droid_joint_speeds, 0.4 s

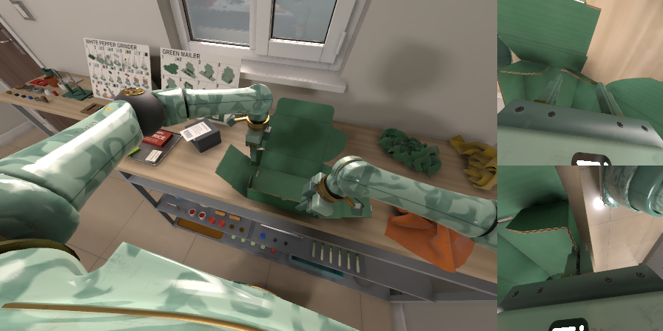R joints 70 36 -90 109 93 -75 4, 400 -64 56, 0 35 -94, -100 1 0, 3. L joints 84 21 -92 70 111 -96 -11, 552 124 94, 0 -1 -100, 100 -1 0, 62. Torso joints 383. Base. Head 17 52. Camera 123 22 563, 59 18 -78, 29 -96 0

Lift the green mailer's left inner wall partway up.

[0.00, 0.00, 0.00, -0.01, 0.00, 0.00, -0.01, 1.00, -0.03, 0.13, -0.05, 0.35, -0.07, 0.05, 0.21, 0.43, 0.000, 0.000, 0.000, 0.000, 0.00, 0.00]
